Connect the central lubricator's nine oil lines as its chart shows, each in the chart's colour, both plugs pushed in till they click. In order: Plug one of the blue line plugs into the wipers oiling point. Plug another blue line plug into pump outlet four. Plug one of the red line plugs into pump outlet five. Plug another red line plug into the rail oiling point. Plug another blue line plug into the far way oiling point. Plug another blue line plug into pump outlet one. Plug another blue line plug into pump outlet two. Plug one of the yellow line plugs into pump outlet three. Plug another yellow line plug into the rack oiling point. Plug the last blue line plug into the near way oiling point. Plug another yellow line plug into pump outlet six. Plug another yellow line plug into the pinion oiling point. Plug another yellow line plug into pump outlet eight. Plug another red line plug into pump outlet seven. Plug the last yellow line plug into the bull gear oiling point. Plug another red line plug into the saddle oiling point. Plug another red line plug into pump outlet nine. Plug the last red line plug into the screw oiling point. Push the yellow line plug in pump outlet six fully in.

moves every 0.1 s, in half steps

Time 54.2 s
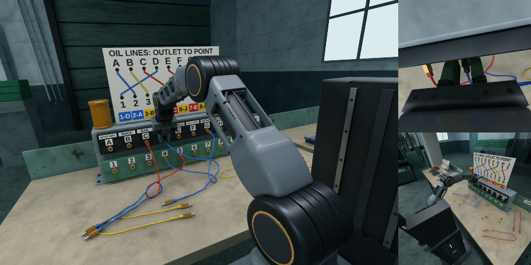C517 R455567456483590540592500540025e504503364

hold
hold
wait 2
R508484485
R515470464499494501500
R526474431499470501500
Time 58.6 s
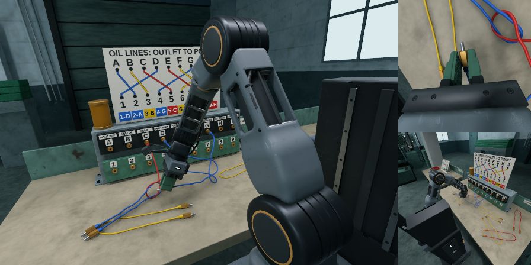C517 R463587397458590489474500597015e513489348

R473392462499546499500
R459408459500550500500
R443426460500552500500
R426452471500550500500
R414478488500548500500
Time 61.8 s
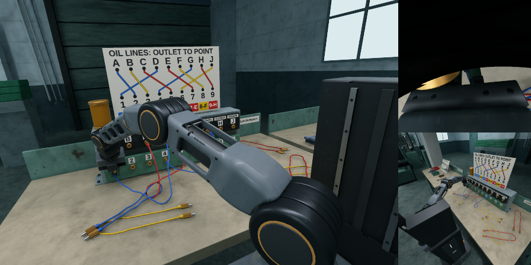C517 R407592432483590540592500539015e477524359

R495500513
R494500514
R494500517
R492500518
hold
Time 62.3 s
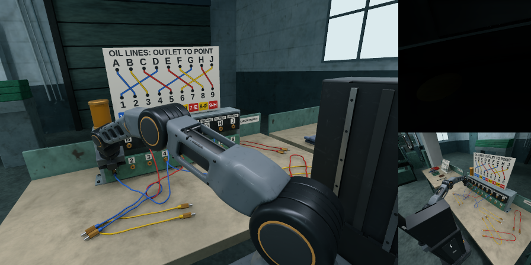C517 R406592434484591539592500539015e476528361

hold
R498498507
R500498503
R500498500
R503498497
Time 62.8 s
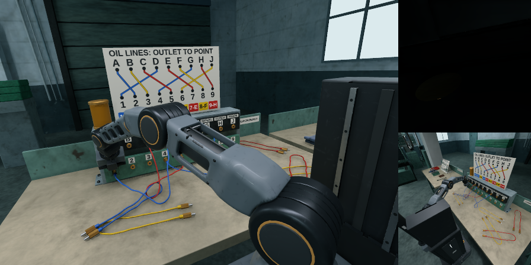C517 R406592434483590539592500539015e477527360

hold
hold
R503498500501502499516
R501498504
R500498503500500500500
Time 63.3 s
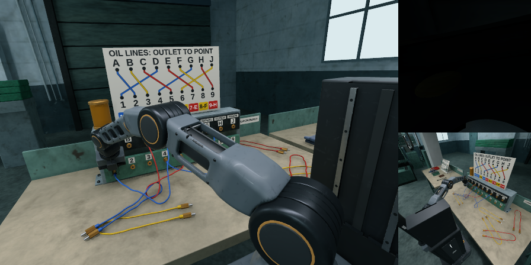C517 R406592434483590540592499539016e477527360

hold
R500500500
hold
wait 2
R503482492
R508462479500494500500
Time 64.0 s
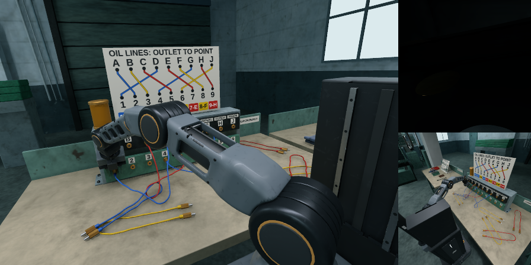C517 R406591434483590540592500539031e477525360

R513446458500474500500
R516442438500452500500
R518452426500440500500
R518468420500434500500
R518484420499434499500
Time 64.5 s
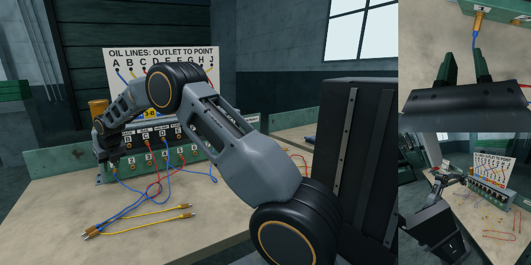C517 R410579419469590532571499571031e487504351

R518492423499434499500
R516498424497432500500
R516502427497432500500
R516508427497432500500
R518512426499432501500
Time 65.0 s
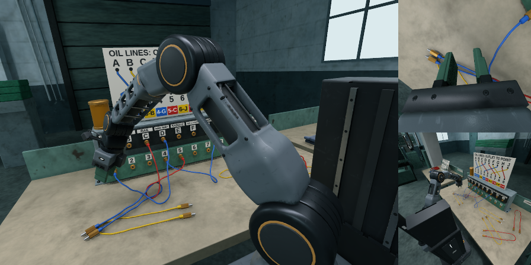C517 R414578396457590504508499600031e494495345

R519520427500432500500
R519530427499432499500
R518546428497432500500
R516558435497434500500
R509562448500444500500
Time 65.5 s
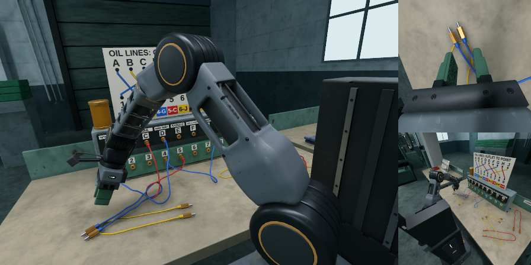C517 R419588376463590477446500584031e493496344

R503562462500458500500
R499550476499476499500
R495532486
R495514494
R499504499
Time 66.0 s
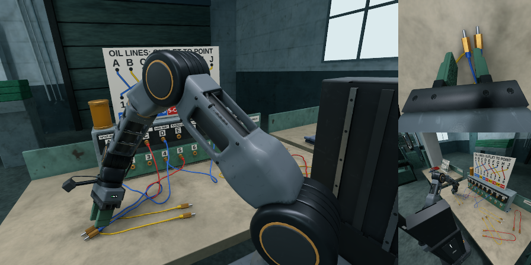C517 R418599370469590469430500571031e487501346

hold
hold
R489502488500496500500
R478504474500492500500
R473508468
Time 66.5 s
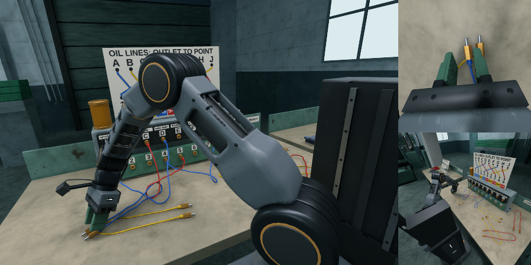C517 R415600366470590468428500569031e485502345

R475510471
R485514484
R495514494
R500508500
R501502499
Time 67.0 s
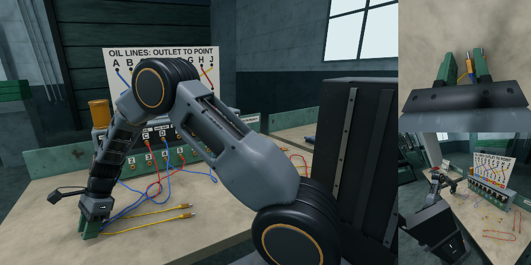C517 R412603363470590468428500569031e482504344

R506502495
R510500490
R512500489
R510500490
R507500493
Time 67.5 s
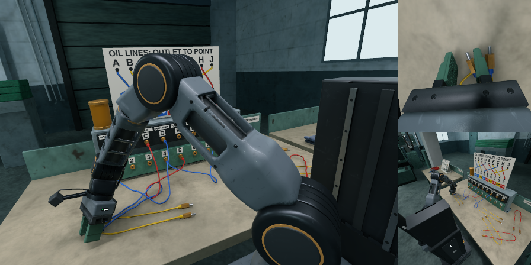C517 R415603361470590468428500569031e483502343

R503496497
R499490501
R500482508
R510482529
R521488546
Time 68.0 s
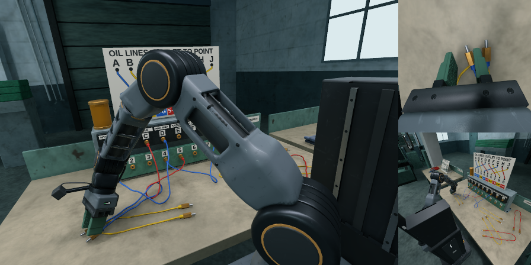C517 R416600363470590468428500569031e485501343

R517494533
hold
hold
R500500500
hold
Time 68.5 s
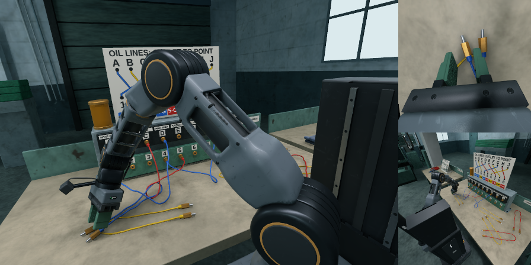C517 R418599368470590468428500569031e487501345

hold
hold
hold
hold
hold
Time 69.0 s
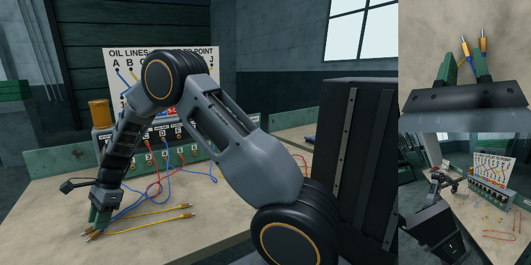C517 R418599368470590468428500569031e487501345

hold
hold
hold
hold
hold
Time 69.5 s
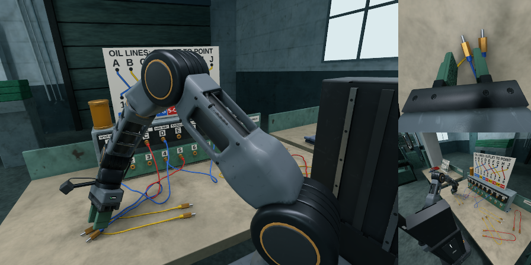C517 R418599367470590468428500569031e487501345

hold
hold
hold
hold
hold
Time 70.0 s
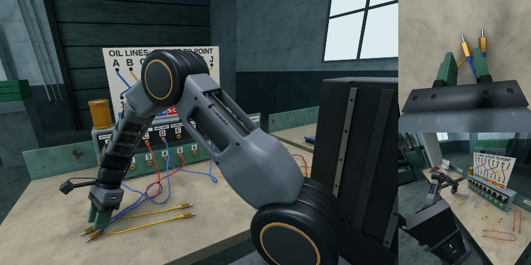C517 R418599367470590468428500569031e487501345

hold
hold
hold
R499508499503492500500
R497514497506484497500
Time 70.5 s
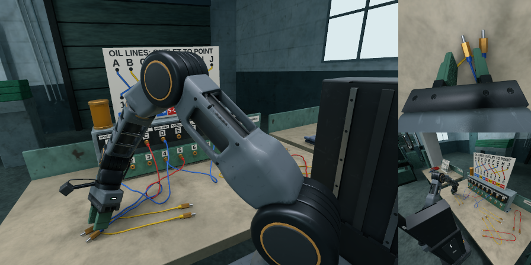C517 R418600367472591468425499566031e486501345

R496518496504482496500
R494518497504482496500
R496520496503488497500
R495518494501492499500
R497514494501496499500
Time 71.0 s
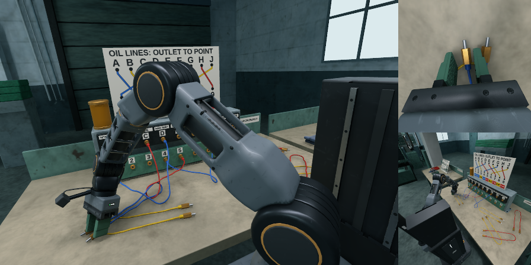C517 R417605366478592468418500557031e482505346

R497508497
R499504499
hold
R499504499500500500470
hold
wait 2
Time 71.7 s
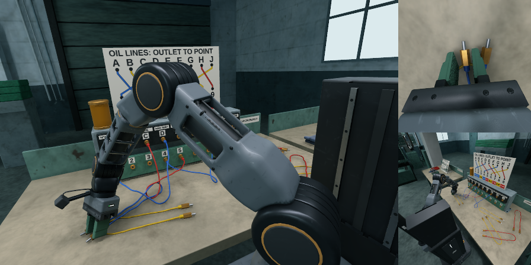C517 R416606366478593469417499556026e482506346

hold
hold
hold
hold
R501480499
R501452501499506499500
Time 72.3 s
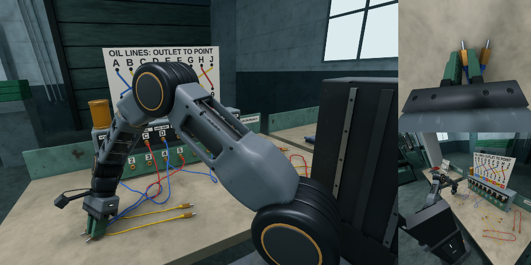C517 R416605366478592469417500556015e482505345

R500418511499522501500
R499394520499538501500
R501382530499550501500
R500382538499558501500
R503386550499566501500
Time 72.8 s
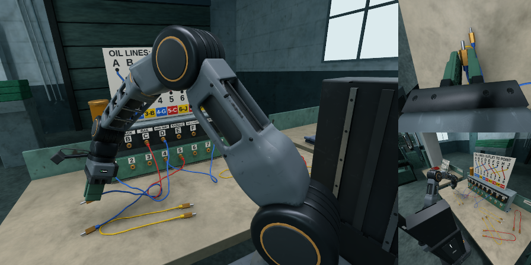C517 R417576372467592478445500583015e495492339

R504392560500568503500
R506406577500570503500
R509426591500572503500
R511452605500572503500
R514478611500570503500
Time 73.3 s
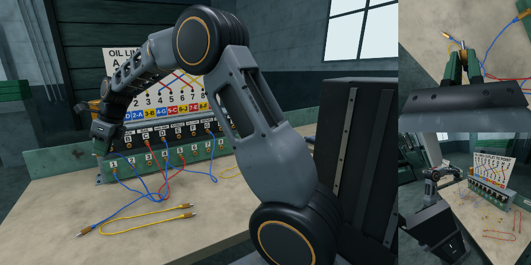C517 R420553395458591504509500600015e503488339

R515510615501570501500
R516540611503570503500
R514570599503570503500
R513590584504568502500
R511604567503562500500
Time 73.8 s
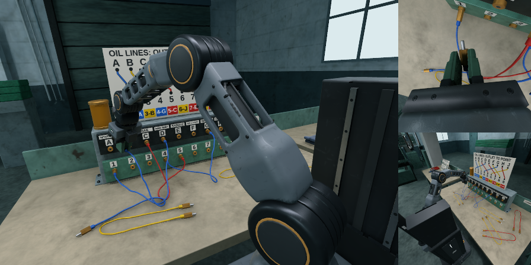C517 R424565423468590531569500572015e497496350

R507610551503556500500
R502602540503544500500
R498586530501530501500
R497564520501516501500
R495544513
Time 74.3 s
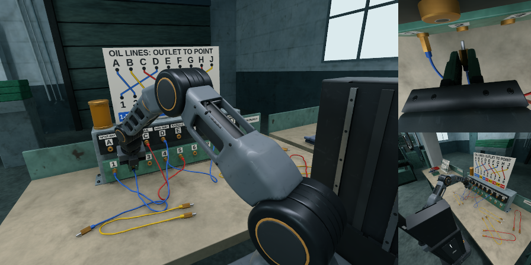C517 R425589435480589541590500543015e488509358

R497520506
R500506500500500500500
hold
hold
R500500500
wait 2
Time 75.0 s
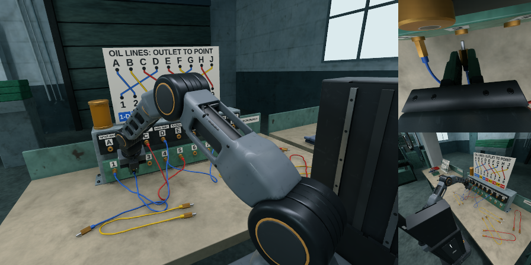C517 R425592435480589542590500543015e487511359

R500500503
R498500504500502500500
R497500506
R497500506
R497500508
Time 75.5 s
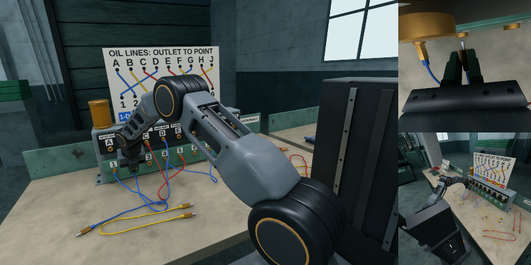C517 R424592437481589542591500542015e487512360

R497500511
R495500510
R495498510
R494500511
R494500514
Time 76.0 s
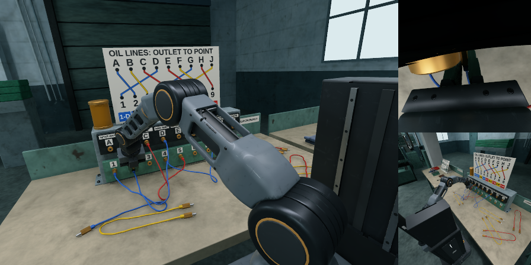C517 R423592439481589541591500542015e486515361

R494500514
R492498515
R491498517
R491498517
hold
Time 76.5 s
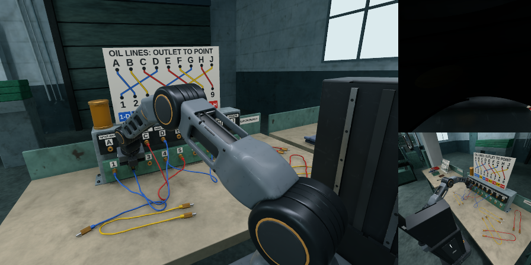C517 R422592441482590541591500542014e485517363

R495498510
R497498506
R499498501
R501498499504500502500
R502498496
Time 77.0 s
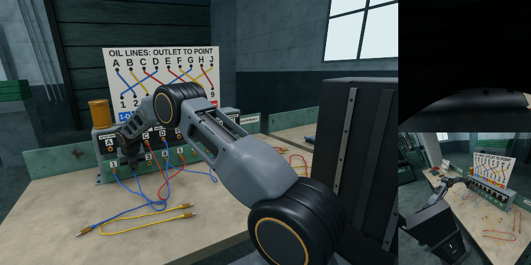C517 R422592441481589542591500542014e486516362

hold
hold
R500500500499500499517
R500500503
hold
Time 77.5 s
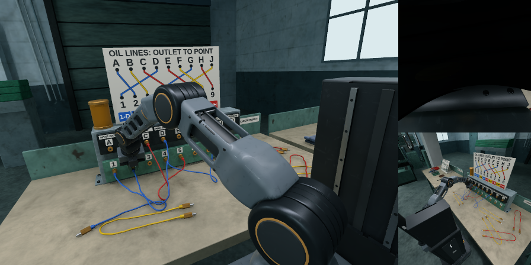C517 R422592441481589542591499542019e486516362

hold
hold
hold
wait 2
R505478490
R515456478500506500500
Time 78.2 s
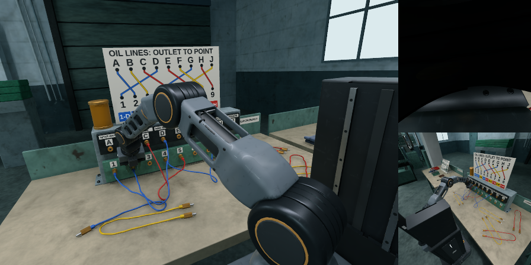C517 R423591440481589542591499542031e486515362

R531430460500526500500
R547418445500546500500
R561418434499560499500
R573430429499568499500
R583452427499572499500
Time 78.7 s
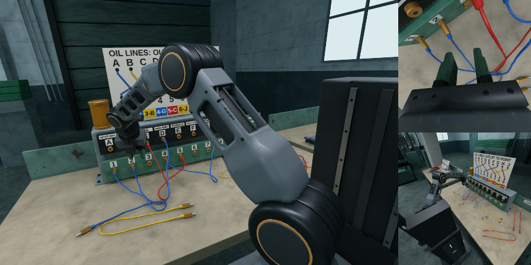C517 R437570425500589546600500499031e495496348

R588472428497574500500
R588490428497574500500
R587508429499574499500
R586534430499576499500
R580558436499574499500
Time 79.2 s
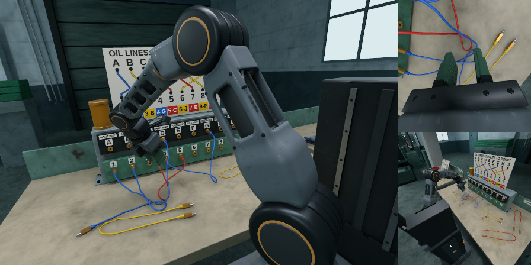C517 R460570405528589535576501435031e503487338

R570582445499572499500
R557596455499568499500
R543594467497554500500
R533580480499538501500
R523558492500522500500
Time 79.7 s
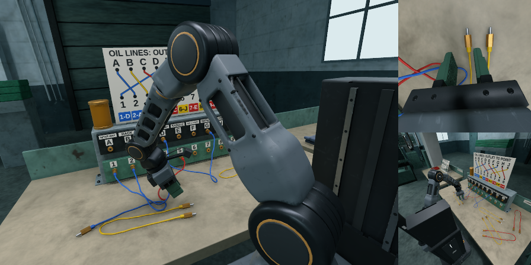C517 R474594394542590514530501405031e499492344

R514540498
R507520499
hold
hold
R500500500500500500500
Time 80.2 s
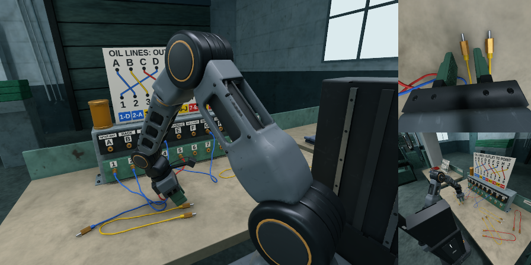C517 R476599394542590512526500404031e498494346

R501502501
R506510503
R511522503
R514528503
R514526503499500501500
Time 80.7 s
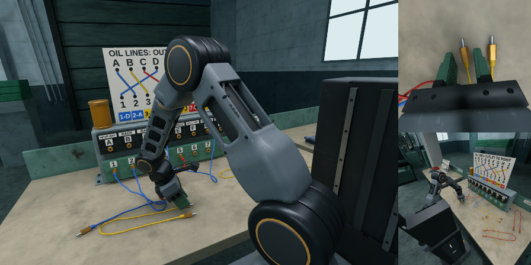C517 R478604394543590512526500404031e497495348

R511518503
R507510502
R501504501
R500502500
hold
R500500500500500500469
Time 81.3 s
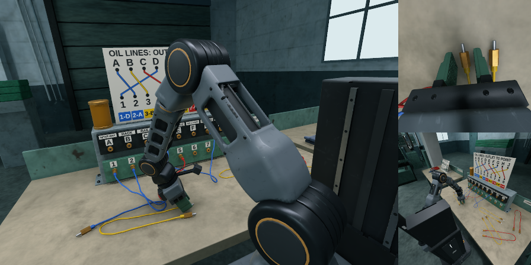C517 R480607395542590511526500404031e497496350

hold
hold
hold
hold
hold
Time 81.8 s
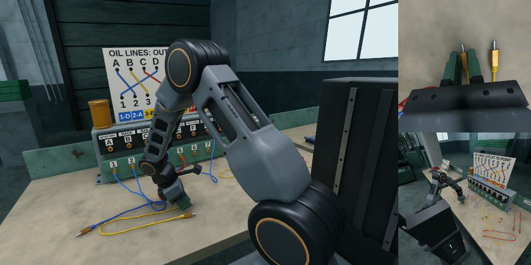C517 R480607395542590511526500404015e497496350

hold
hold
R497476500500498500500
R494448503499492499500
R486418508490474495500
R471396516482454492500
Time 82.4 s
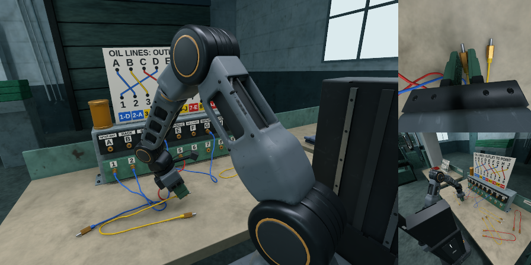C517 R478593396542590513540495408015e500492346

R457392524476442487500
R447404528475436482500
R432426536478434480500
R424446542481432477500
R417466546484432474500
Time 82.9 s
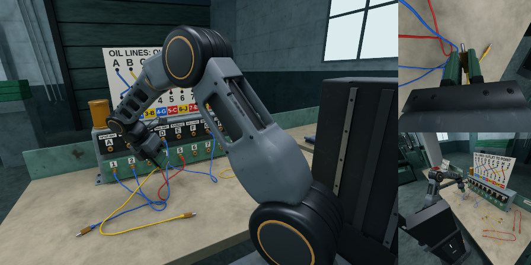C517 R460571406548585522581467452015e497493343

R412480550487432474500
R409494552491432473500
R409506555495432472500
R415524564499434473500
R428540573502436473500
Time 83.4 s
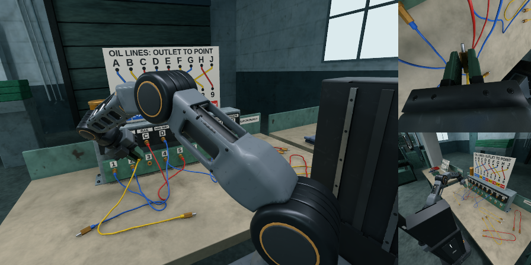C517 R437572421548574547582443508015e481509350

R461560581506438475500
R493574583508446479500
R520574574505466487500
R531564559502486496500
R527548540
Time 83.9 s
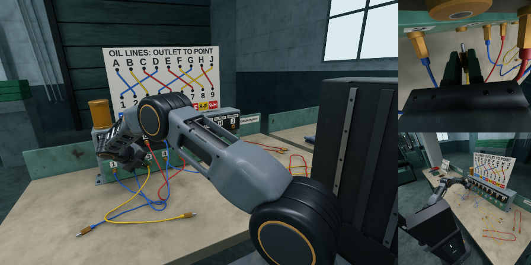C517 R439589441539566564567432530015e478521358

R519532526
R510516513
hold
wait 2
R501502501
R501502504500498500500
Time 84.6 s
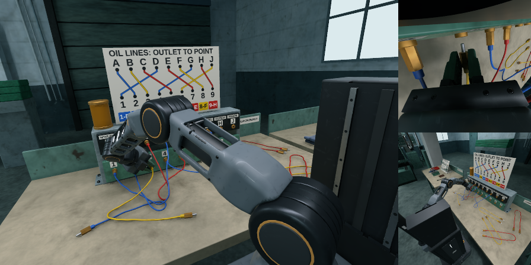C517 R440592443539566564567432529015e478523360

R500502506
R498500504
R496500507
R495500510
R497500511
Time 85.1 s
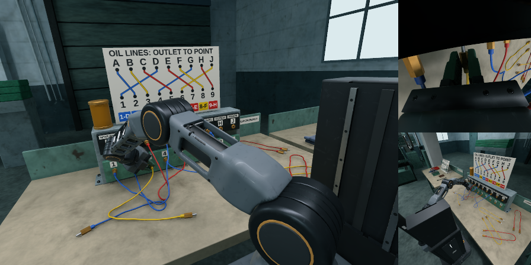C517 R440593445538566564567432530015e478525361

R495500510
R495500510
R494500511
R494500514
R494500514
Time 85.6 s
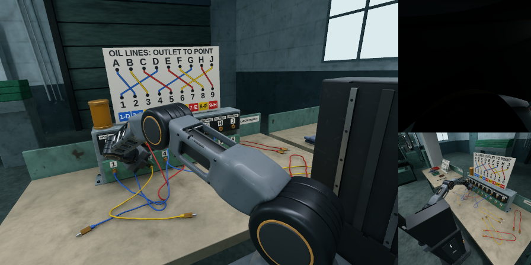C517 R439592447539566564567432530015e478528362

R492500515
R491500517
hold
hold
R497500506
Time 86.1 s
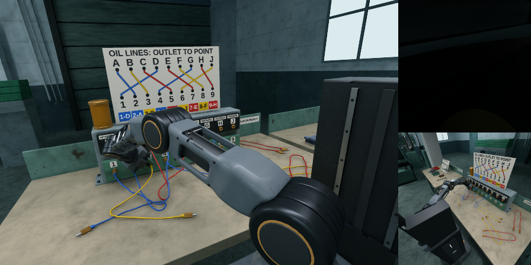C517 R438592448540567563567432530015e477531363

R499500501
R501500499
R502500496
hold
hold
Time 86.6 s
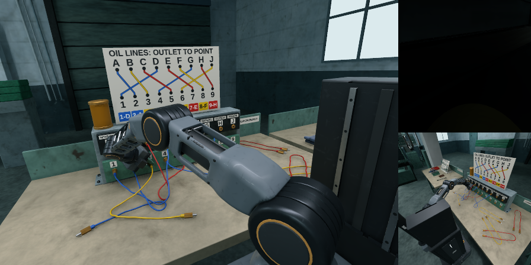C517 R438592449538566565567432530015e478529363

R500500500500502500516
R500500503
R498500504500500500500
hold
hold
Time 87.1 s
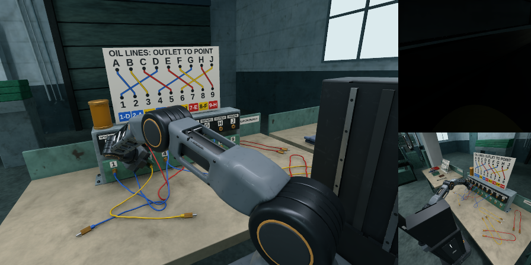C517 R438593448538566564567432530023e477530363

hold
hold
hold
hold
R496484487
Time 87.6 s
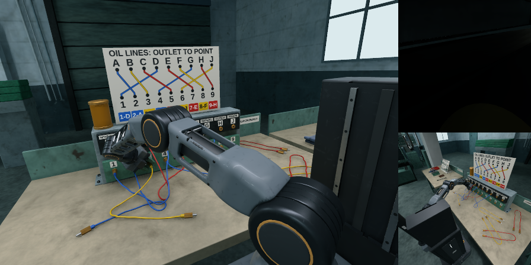C517 R438593448538566564567432530030e477530363

R490466469
R483446444500508503500
R487428427498520507500
R504420419495538513500
R524422417494554520500
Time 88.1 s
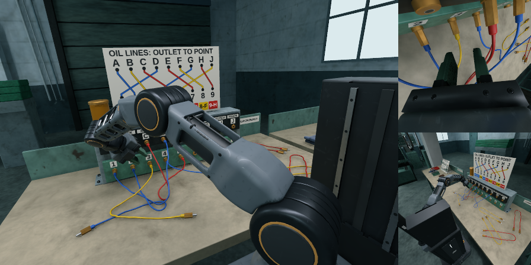C517 R437575431545571555577438516031e478517355

R543436421495562524500
R559454423498566524500
R566472424504566524500
R566486427506568524500
R566498427508568523500
